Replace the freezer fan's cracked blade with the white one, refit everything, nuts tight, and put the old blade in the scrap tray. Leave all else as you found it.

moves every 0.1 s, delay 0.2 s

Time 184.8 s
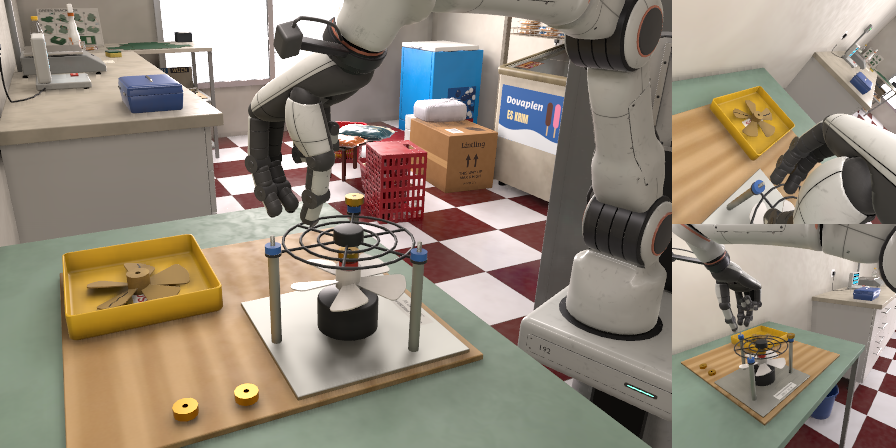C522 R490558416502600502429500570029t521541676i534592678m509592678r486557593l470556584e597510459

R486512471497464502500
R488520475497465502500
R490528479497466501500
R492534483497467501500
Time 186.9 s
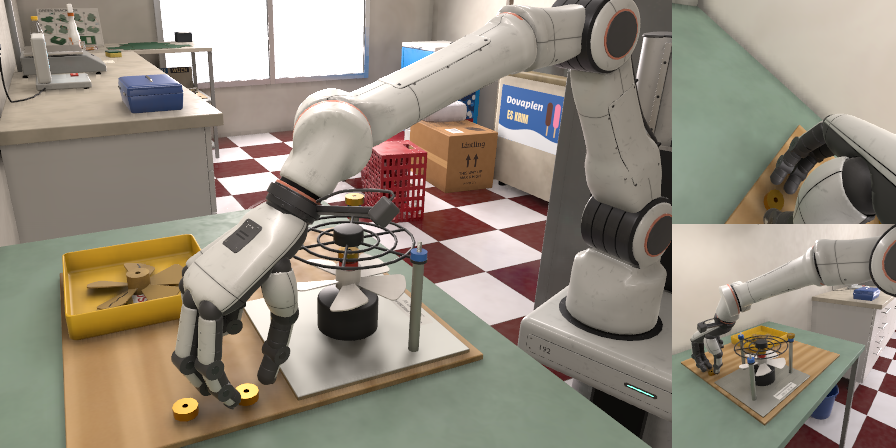C522 R479602392501600500418501443029t521541676i534592678m509592678r486558593l470556584e591511463

R500500500i500496501m500496500
Rt500499500i500501500m500499499
Rt502514496i498494498m500493497r500500499l500500498
R501499501t503526491i498489495m500488494r500500496l500500496
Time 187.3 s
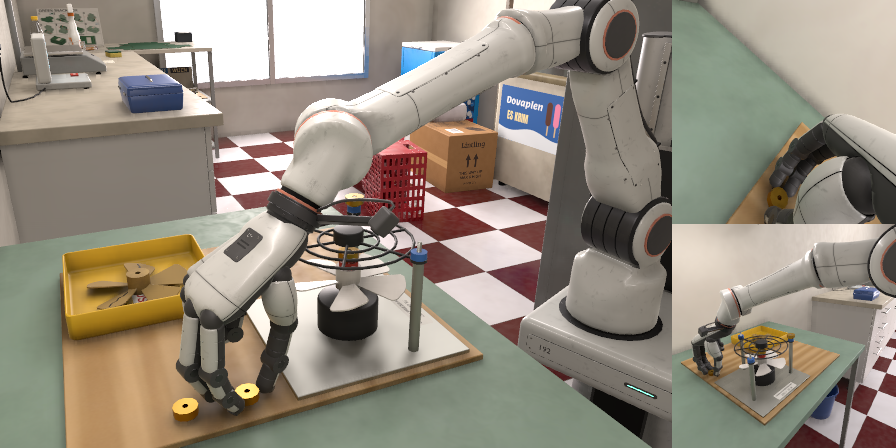C522 R479604392501600500418501443022t521544676i534588678m509587678r486558593l470556584e591512463

R501492501t503532488i498486495m499484493l501500496
R501483501500499500500t503529489r500500496l501501496
R502467502500495500500t502523492i498489496m499486494r500500496l501501496
R505455503500491500500t503520494i498490497m500488495r500501496
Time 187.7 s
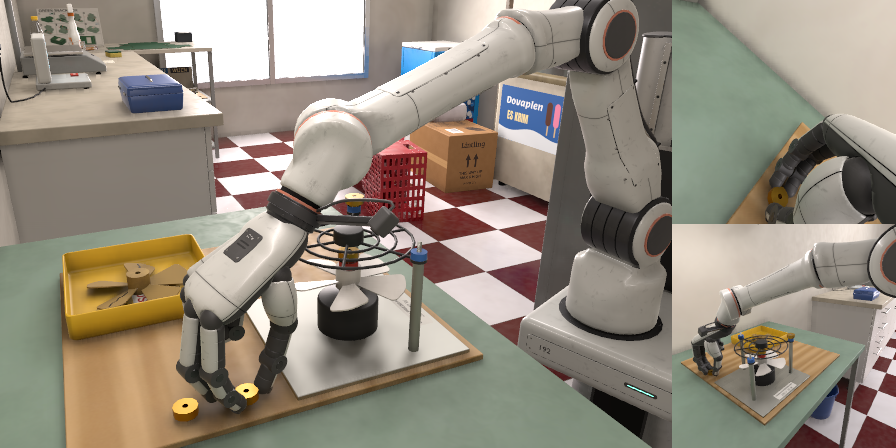C522 R479603392501600500418501443017t522548675i534585677m509586677r486557590l470556581e591512463

R509449505500487500500t503521493r500501496l500501497
R513452506500484500500t503524491i497489496m500487494r500501496l500501497
R518456509500481500500t503526491i497488496m500486494r499501496l500501497
R523462512500480499500t503527490i497486495m499485493r499501496l500501497
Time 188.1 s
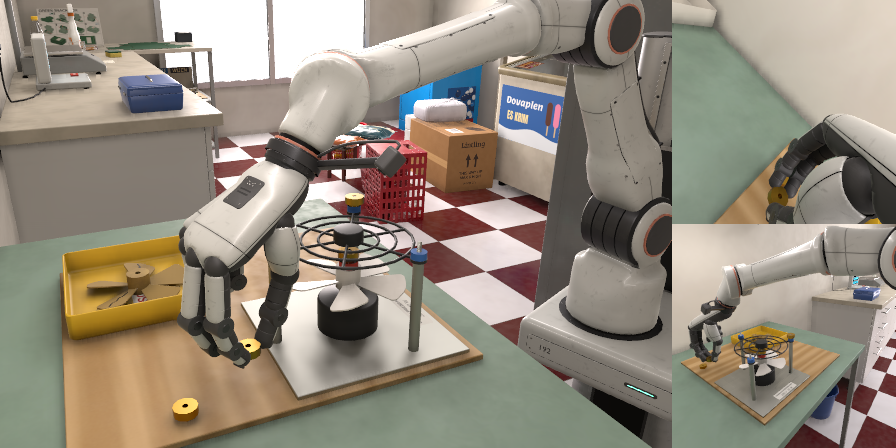C522 R480586393500600500425501434016t521548675i534585677m508586677r486558585l470557577e594510466

R529468514500479499500t503527491m499485494r499501497l500501498
R535473517500478499500
R542478521500477498500t503526491i498487496m500486494r500502499l500501499
R548481524500477498500t502524492
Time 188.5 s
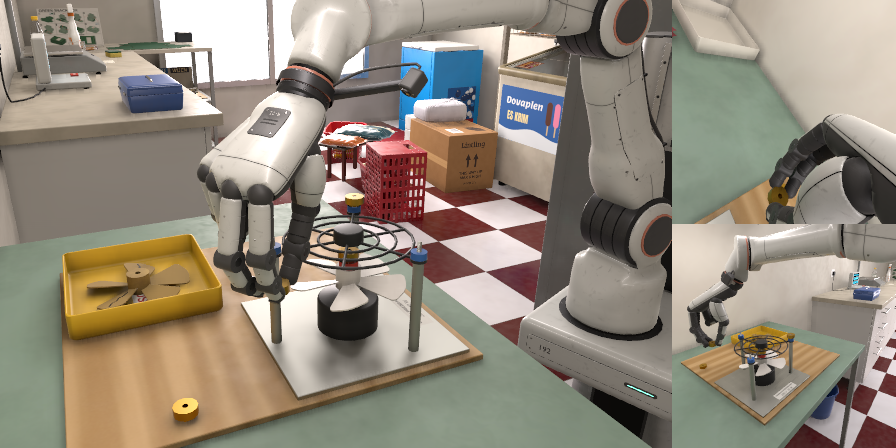C522 R490570398499600500447500415016t521548675i533585677m508585677r486559580l469559573e598507471

R554483527500478498500t502522493i498488497m500487495r500502499
R557484528500480498500t502520493i498489496m500488495
R553490526501481498500t502519494i498491497m500489496
R543497522501483498500t502517495i498492497m500490496
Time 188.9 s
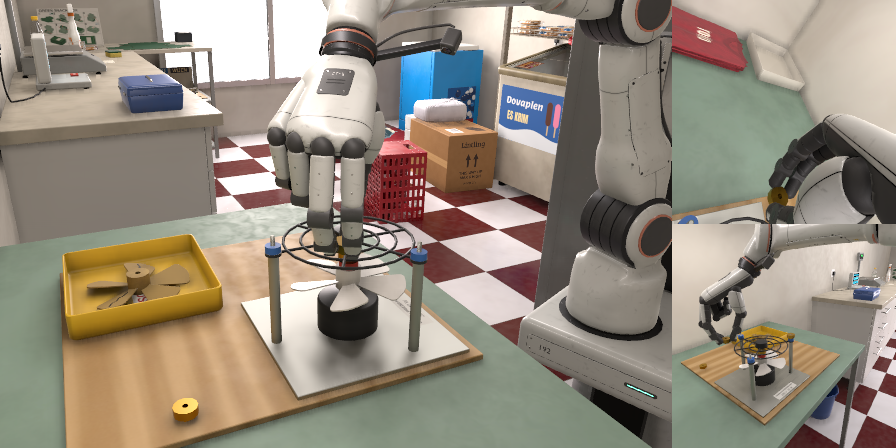C522 R509561407499600500478499402016t521548676i534585677m508585678r486561579l469560572e610503477

R528506514501486497500t502516495m500491496
R515510507501489497500t502515496i498493498
R505508503501494498500t502514496m500492496
R502503501501498498500i499494498
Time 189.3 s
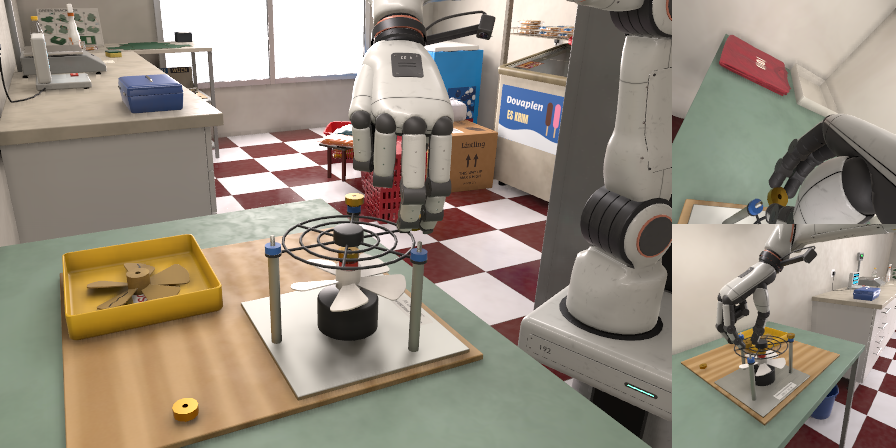C522 R528559416499600499502499400017t521547676i534585677m508585678r486561579l469560572e621501482

Rm500492497
hold
R501500501
R500502501
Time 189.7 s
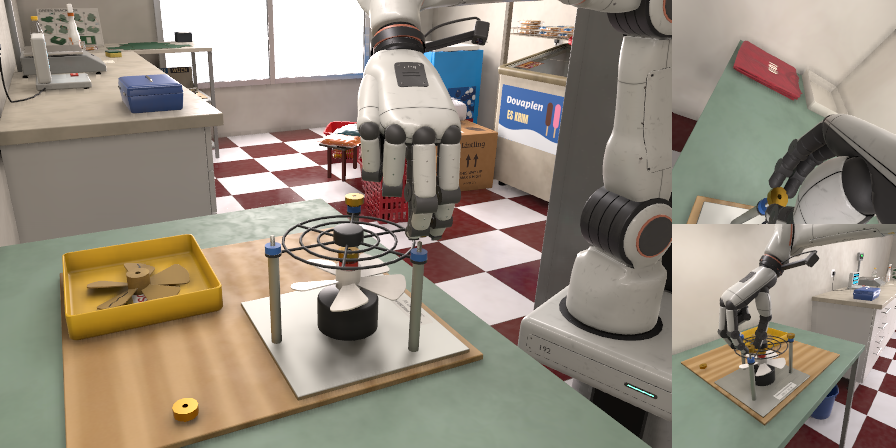C522 R529562416501600500508500400017t521547676i534585677m509585678r486561579l469560572e620501481

R500505501
R500506501
R500505500
R500502500
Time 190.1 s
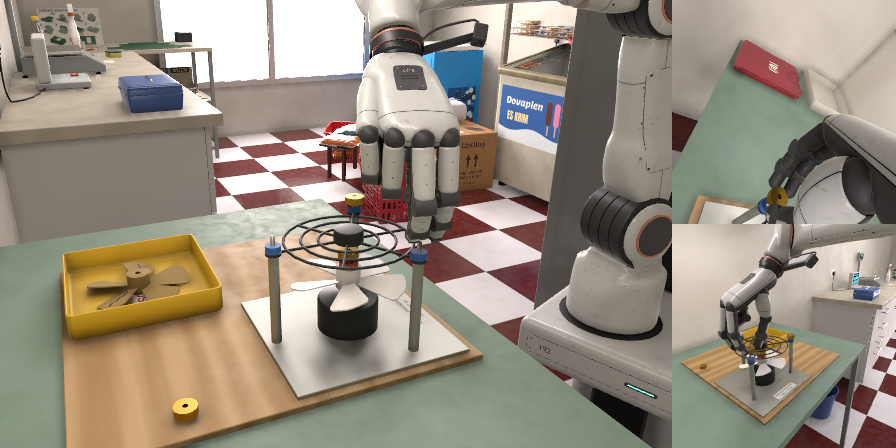C522 R529563416501600500508500400017t521547676i534585677m509586678r486561579l469560572e619501481

hold
hold
hold
hold
R500501501
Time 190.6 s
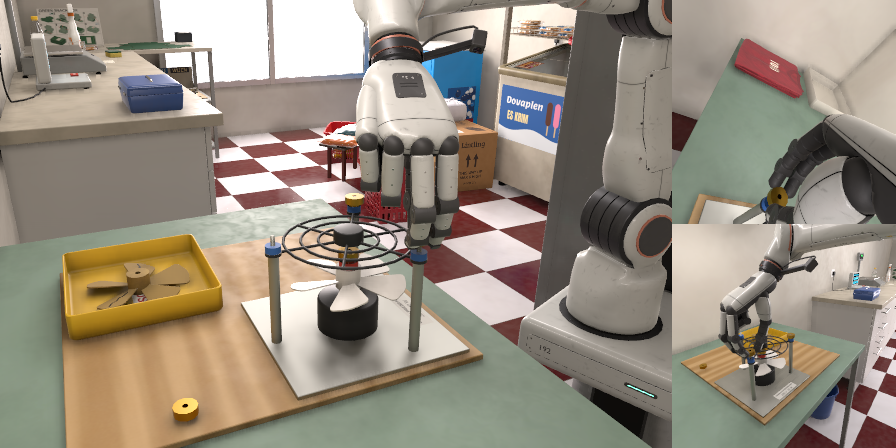C522 R529564416501600500508500400017t521547676i534585677m509586678r486561579l469560572e619501481

R500502501
R500503501
R500504500t501510497i499495498m500494497
R501503500t500504499i499498499m500498499
Rt500499500i500501500m500501500
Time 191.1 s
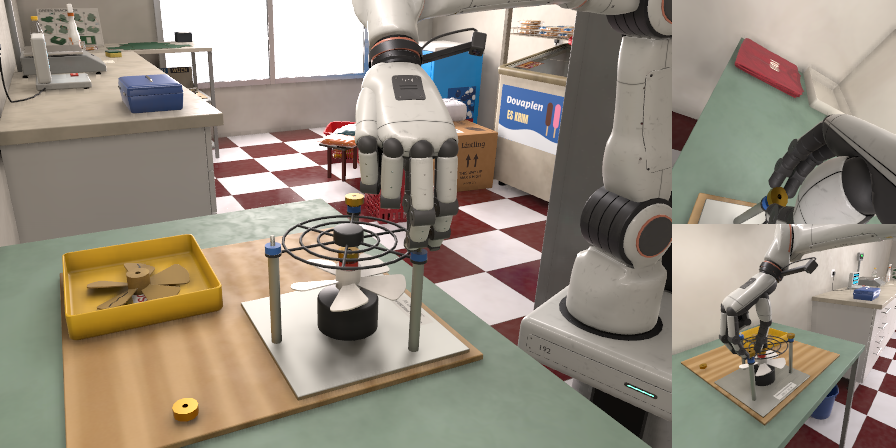C522 R529565416501600500508500400017t521547676i534585677m509586678r486561579l469560572e619501481

R500500501t500499500
Rt500498500i500502500m500502500
Rt500498500i500503500m500502500
R500500500t500497500i500504500m500504500
R495500495t500498500
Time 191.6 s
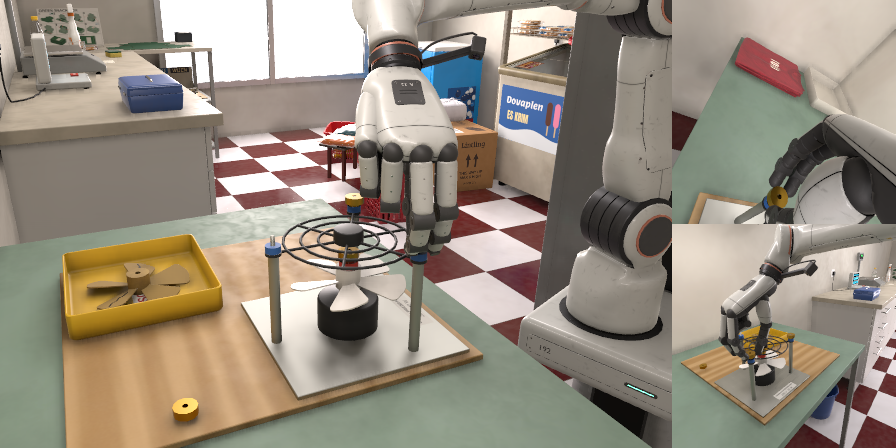C522 R529566416501600500508500400022t521544676i534587677m509588678r486561579l469560572e619501481

R492500491m500503500r500498503l501498503
R505500494t500499500r500498506l501498505
R522499497r500498506l501498505
R526498489t503502500r500499503l500499502
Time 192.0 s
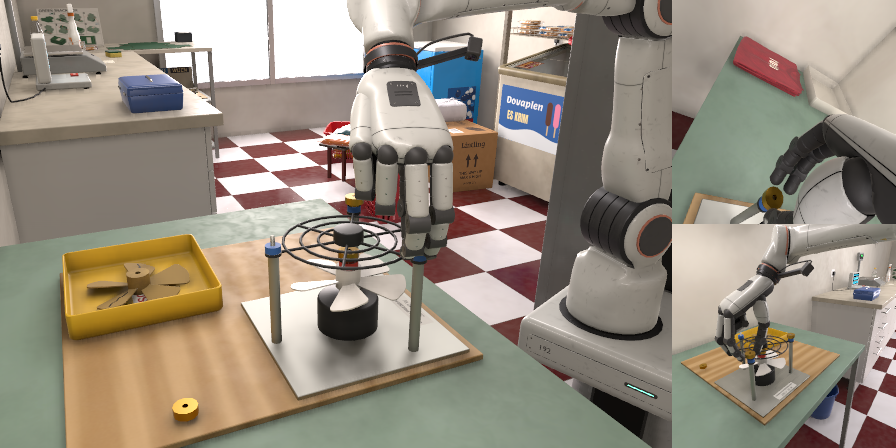C522 R527567414501600500508500400029t521541676i534591677m509591678r486560580l469559572e617502480

R517499477t504506499r500500502l500500502
R499500473t503509499r500500501
R484500478t499510498
R474500494t496507499
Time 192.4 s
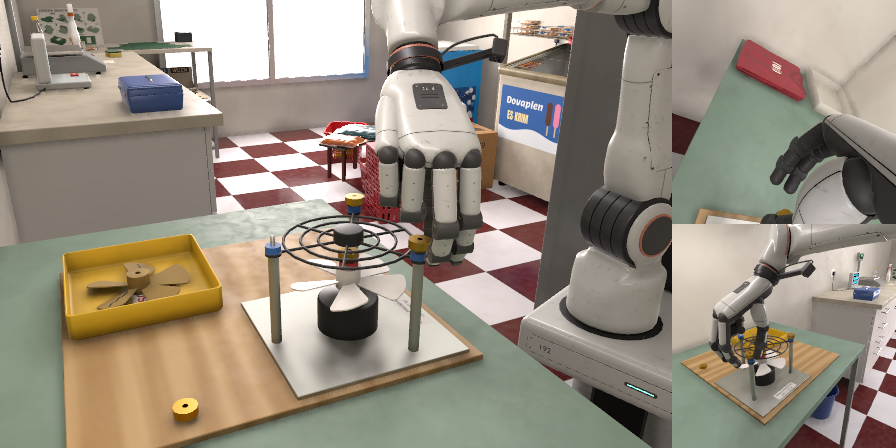C522 R535566409501600500508500400035t523535677i534591677m509592678r486558586l469557577e622501482

R474500510t495502499
R486500524t497498500
R502500529t498494501
R518499522t500491502
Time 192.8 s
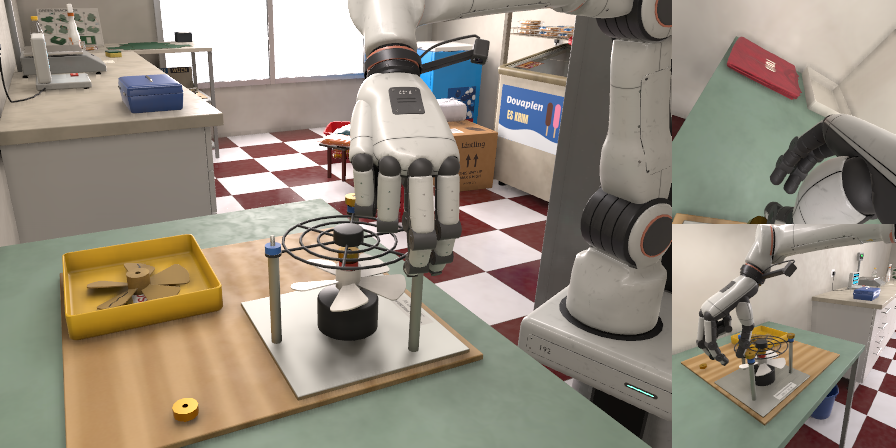C522 R526567406501600500508500400022t522548675i534591677m509592678r486559586l469557578e613502478

R528500509t504491502
R527499490t507496501
R517499476t507502500
R500499472t505506500
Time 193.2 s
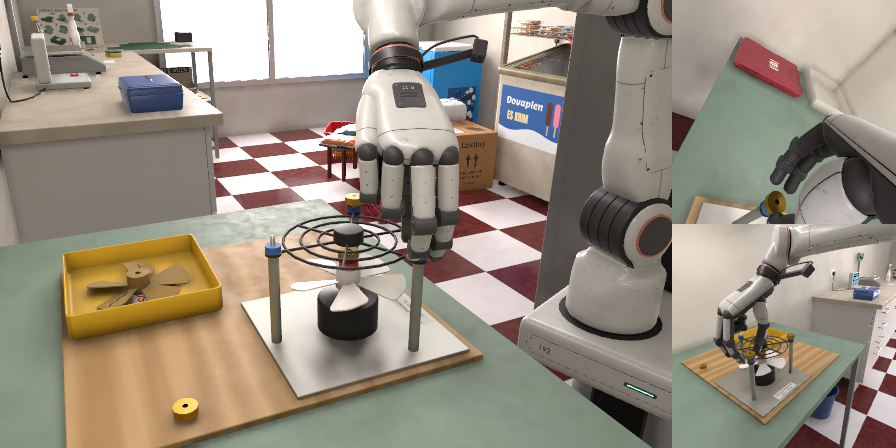C522 R530567414501600499508499400033t516538676i534591677m509592678r486559586l469557578e620501481

R484500476t500509499
R475500493t496508499
R473500510t490505499
R485500524t491499500
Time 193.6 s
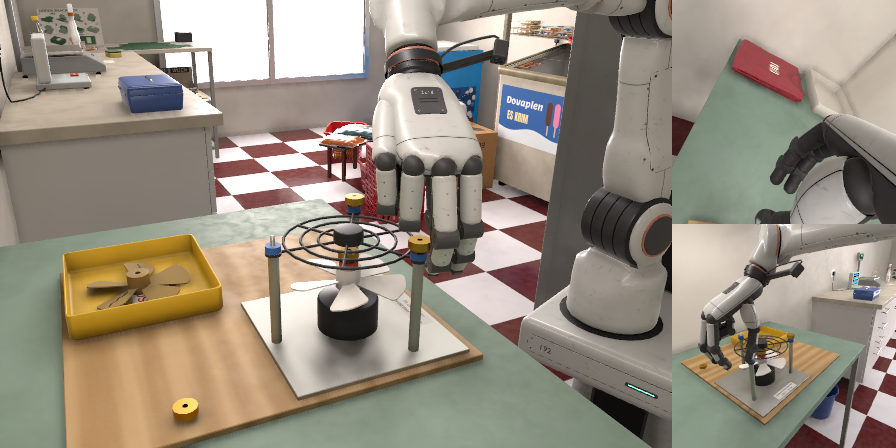C522 R532567404501600501507500400031t531539677i534591677m509592678r486559586l469557578e618502479

R501501530t494494501
R518500523t498491502
R528500509t503491502
R527500490t506496501
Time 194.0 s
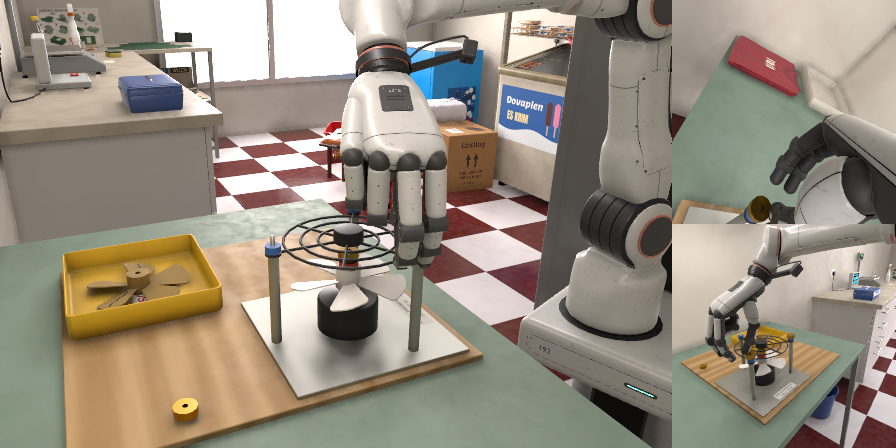C522 R525567412501600500508500400021t516549675i534591677m509592678r486559586l469557578e615502479

R517499476t507502500
R500499471t505507499
R484500476t501511498
R475500493t496510498
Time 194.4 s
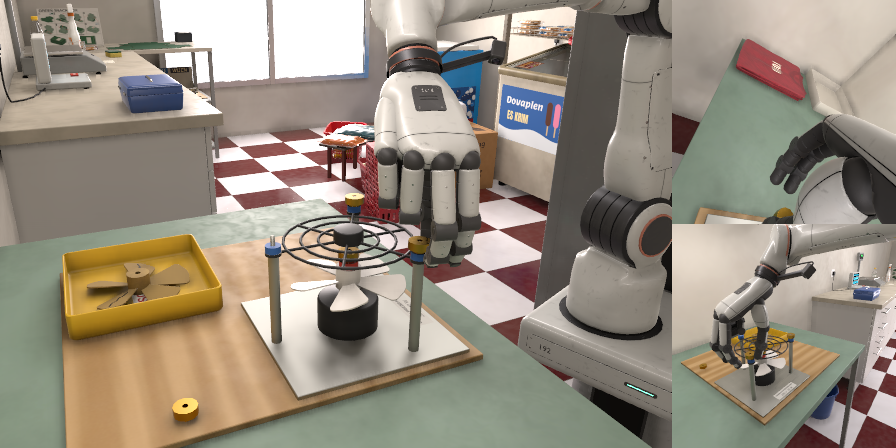C522 R534567410501600500507500400039t522532678i534591677m509592678r486559586l469557578e622501482

R473500510t490506499
R485500524t492500500
R501501530t494495501
R518500523t498492502
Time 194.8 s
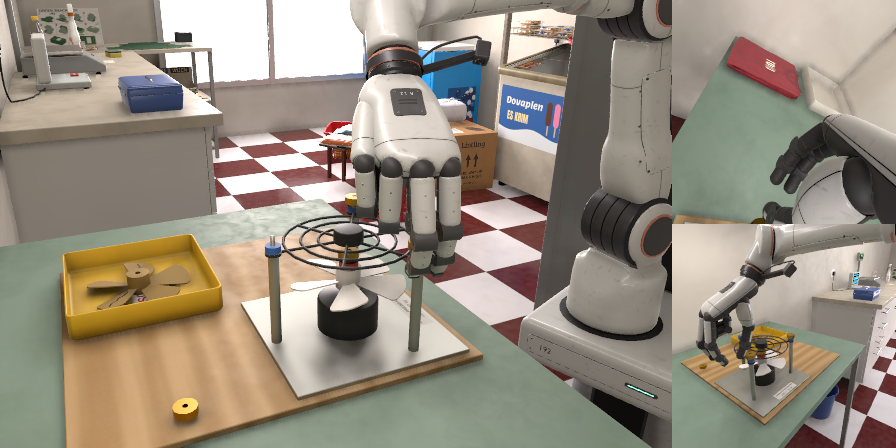C522 R526567405501600500507500400022t524549675i534591677m509592678r486559586l469557578e613502478

R526500512t503491502
R515500507t507495501
R498500507t508500500
R492500505t505501500
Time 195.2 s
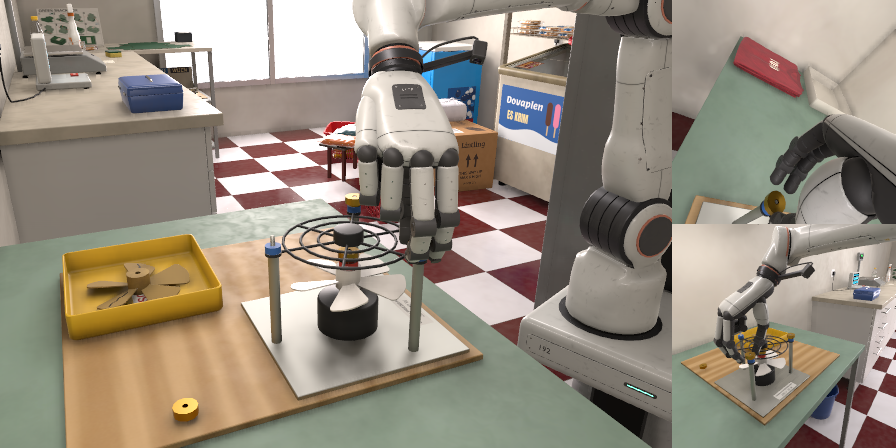C522 R530567415501600499508499400031t514539676i534591677m509592678r486559586l469557578e620501481

Rt502501500r500500503l501500502
Ri499501500
Rt499501500r500500503l500500502
Rt499502500i500499501m500497500r500499505l501498505
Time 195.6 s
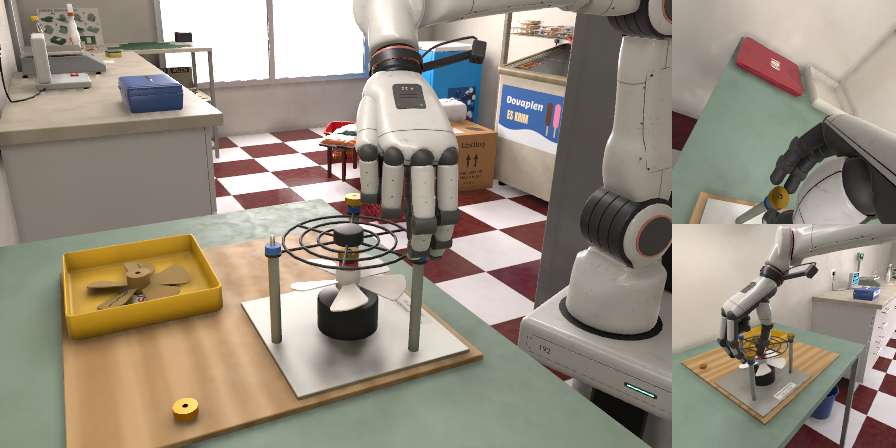C522 R529567416501600500508500400031t522540676i534591677m509592678r486558587l469557579e619501481

R500500501500499500500t500507500i500493501m500495500
Rt500510500i500491500m500495500
Rt500504500m500495500
Rt500499500i500497499m500498500
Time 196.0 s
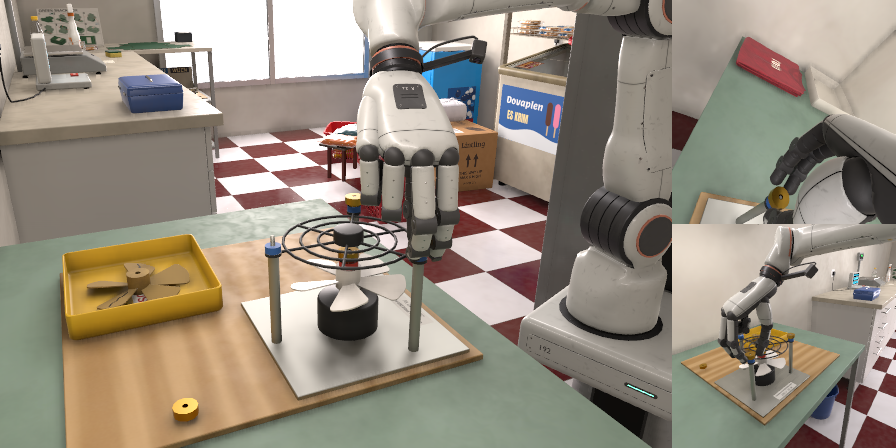C522 R529567416501600500508500400026t521543676i534590678m509590678r486558593l470555584e619501481

Rt501515495i498491497m500493497r500500498l500501498
R500499501500503500500t503531489i497484494m499487493r500500496l501500496
R501499501500512500500t504540484i496479492m499482491r500500496l501501496
R501499500500522501500t505539483i496479492r500500496l501501496
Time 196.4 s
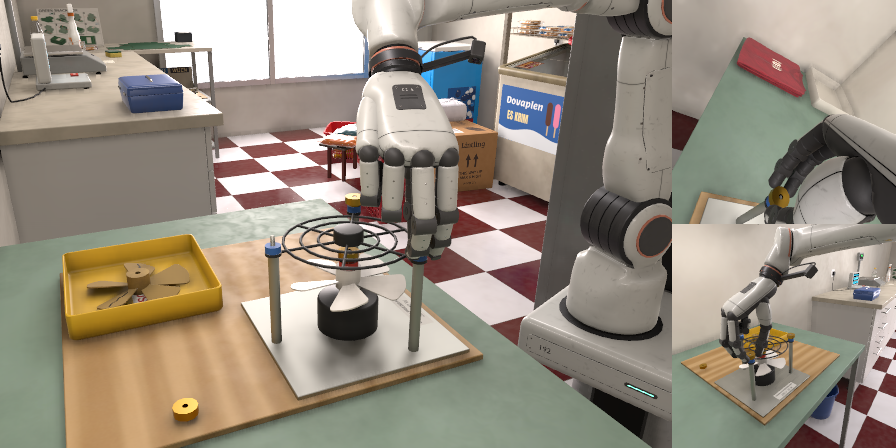C522 R529568416501600500508500400019t521546676i534586678m509586678r486558593l470556584e619501481

R501498500500529501500t505539484i496478492m500482492r500500496l501501496
R501498500500533501500t504538484r500500496
R501498500500533501500t504536485i496479492m499483492r499501496l500501497
R501499500500530501500t504534486i496481493m499484493r499501496l500501497
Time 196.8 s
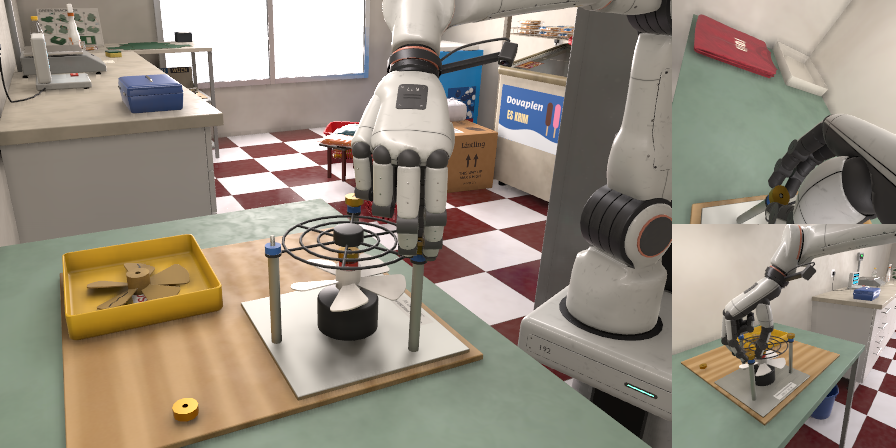C522 R529568416502600500474501404016t522548676i535585678m509585677r486557587l470557578e628501484

R501499500500528501500t503531488i496483494m499486494r500501496l500501497
R500499500500527501500t503529489i496484494r500501496l500501497
R500499500500527501500t503527490i496485494m499487494
R500499500501527501500t504526491i496485495r499502498l500501498
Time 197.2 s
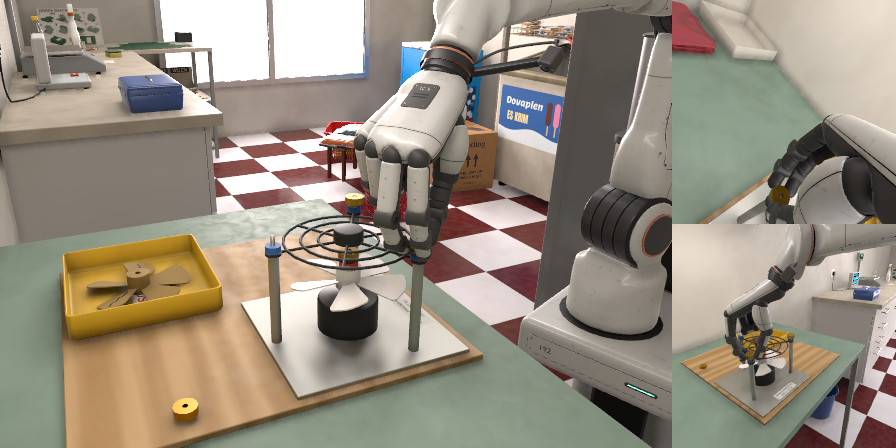C522 R530568416502600500434501425016t521548676i535584678m509586678r486558582l470558574e639502489

R500499500501526501500
R500499500501526500500r499502499
R499499501500527500500t506527490
R499499501500530500500
